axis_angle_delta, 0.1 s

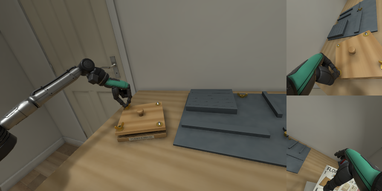R 449 -341 338, 43 0 -90, 90 0 43, 96, tips 15 -12 123, 21 106 124, 4 106 125, -13 107 122, -28 104 102. L 545 477 68, 2 0 -100, -84 54 -1, 0, tips 23 -40 122, 17 -53 124, 7 -44 65, -10 -41 58, -22 -41 53. Base. Head 39 11. Camera 217 59 333, 67 62 -42, 60 -78 -19

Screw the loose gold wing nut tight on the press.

right position: 0.0 0.0 0.0; thumb: 0.0 0.0 0.0
left position: -0.1 -0.4 -0.3; rotation: -0.02 0.03 -1.00 16.0; thumb: -0.4 -2.2 -1.2; index: 0.5 2.5 -1.5; middle: 0.0 -0.1 0.0; ring: 0.0 -0.1 -0.1; little: 0.1 0.1 0.0
base: 0.0 0.0 0.0
head: -0.1 0.0
